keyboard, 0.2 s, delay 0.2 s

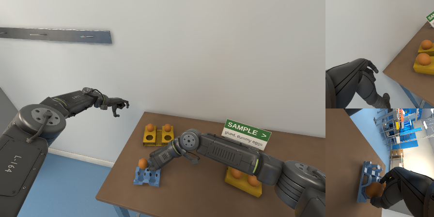R -33 519 334, -38 82 43, -75 0 -66, 21, tips 13 16 104, 12 63 105, 5 37 55, -8 34 49, -18 34 44. L -216 459 609, 28 96 9, -56 24 -79, 38, tips 12 -5 96, 13 -74 97, 5 -37 63, -8 -34 56, -18 -33 50. Base. Camera 569, 0 58 81, 100 0 0

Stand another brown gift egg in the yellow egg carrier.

R> r30 e1 x15 thumb 0 0 -1 little 0 1 -1
